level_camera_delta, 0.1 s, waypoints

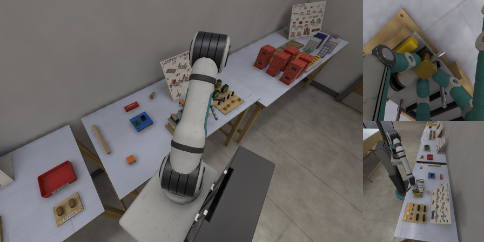R 144 803 663, -3 100 3, -83 0 -56, 24, tips 0 -20 145, 100 -33 140, 12 16 145, -12 16 145, -89 -29 145. Base. Camera 1735, 0 81 59, 100 0 0

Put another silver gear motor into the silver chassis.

R500501500500500500498i499501501m501500500r500501500l500500500
